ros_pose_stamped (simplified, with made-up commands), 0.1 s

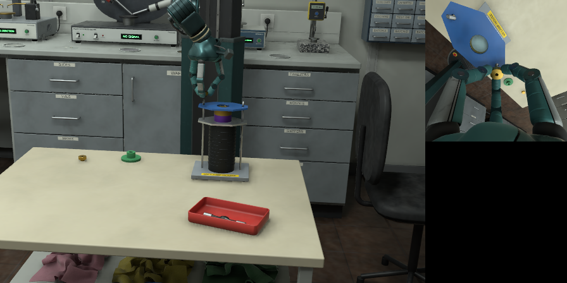R 457 275 254, 0 0 -100, 71 -71 0, 19, tips 0 -17 152, 16 9 152, -15 8 152. Base. Camera 1868 1031 602, -85 -44 -30, -46 89 3
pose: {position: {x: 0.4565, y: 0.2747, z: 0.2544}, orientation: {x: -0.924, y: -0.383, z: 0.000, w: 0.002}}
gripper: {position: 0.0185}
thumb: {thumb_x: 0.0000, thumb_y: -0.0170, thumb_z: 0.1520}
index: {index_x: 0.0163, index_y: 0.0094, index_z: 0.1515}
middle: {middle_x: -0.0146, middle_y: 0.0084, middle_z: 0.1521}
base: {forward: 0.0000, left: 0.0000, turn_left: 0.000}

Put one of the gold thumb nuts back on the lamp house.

pose: {position: {x: 0.4557, y: 0.2748, z: 0.2493}, orientation: {x: -0.899, y: -0.439, z: -0.004, w: 0.000}}
gripper: {position: 0.0036}
thumb: {thumb_x: 0.0000, thumb_y: -0.0049, thumb_z: 0.1462}
index: {index_x: 0.0003, index_y: 0.0004, index_z: 0.1426}
middle: {middle_x: 0.0013, middle_y: 0.0015, middle_z: 0.1432}
